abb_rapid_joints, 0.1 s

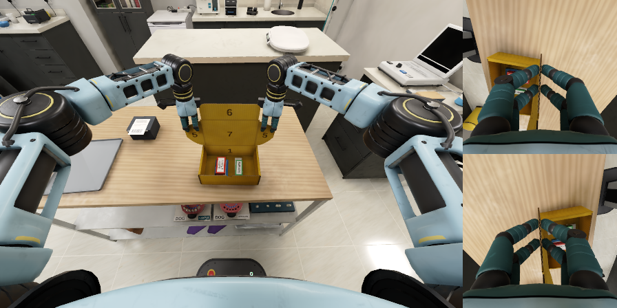R joints 92 22 -94 62 93 -88 -130, 591 -144 199, 0 0 -100, -98 19 0, 0, tips 19 -8 131, 19 8 131, -19 9 131, -19 -7 131. L joints 95 23 -100 62 97 -85 -132, 593 154 199, 1 1 -100, 99 16 1, 0, tips 19 8 132, 19 -7 131, -19 -8 131, -19 8 131. Torso joints 753. Base. Head 0 52. Camera 129 0 625, 61 0 -79, 0 -100 0
T_ROB_R: MoveAbsJ [92.1,22.2,-93.9,61.6,93.0,-88.1,-130.0], vmax, fine, tool0;
T_ROB_R: g_MoveTo 0.0;
T_ROB_R: Set_thumb [18.7,-7.7,131.0];
T_ROB_R: Set_index [18.6,8.0,130.9];
T_ROB_R: Set_middle [-18.6,8.9,131.4];
T_ROB_R: Set_ring [-18.6,-6.6,130.9];
T_ROB_L: MoveAbsJ [95.2,22.9,-99.7,61.7,97.3,-85.4,-132.5], vmax, fine, tool0;
T_ROB_L: g_MoveTo 0.0;
T_ROB_L: Set_thumb [18.7,8.4,131.6];
T_ROB_L: Set_index [18.6,-7.4,131.1];
T_ROB_L: Set_middle [-18.6,-8.1,131.4];
T_ROB_L: Set_ring [-18.6,7.7,131.2];
Set_torso [752.5];
Set_base [0.0,0.0,0.0];
Set_head [-0.1,52.1];

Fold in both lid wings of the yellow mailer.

T_ROB_R: MoveAbsJ [93.2,25.3,-95.2,69.2,93.5,-86.8,-103.4], vmax, fine, tool0;
T_ROB_R: Set_thumb [18.7,7.8,123.1];
T_ROB_R: Set_index [18.6,-12.1,120.0];
T_ROB_R: Set_middle [-18.6,-14.6,118.5];
T_ROB_R: Set_ring [-18.6,12.0,119.9];
T_ROB_L: MoveAbsJ [96.0,26.1,-99.7,69.0,96.7,-84.5,-106.4], vmax, fine, tool0;
T_ROB_L: Set_thumb [18.7,-8.1,123.6];
T_ROB_L: Set_index [18.6,13.1,119.6];
T_ROB_L: Set_middle [-18.6,12.5,119.9];
T_ROB_L: Set_ring [-18.6,-11.4,120.6];
Set_torso [749.1];
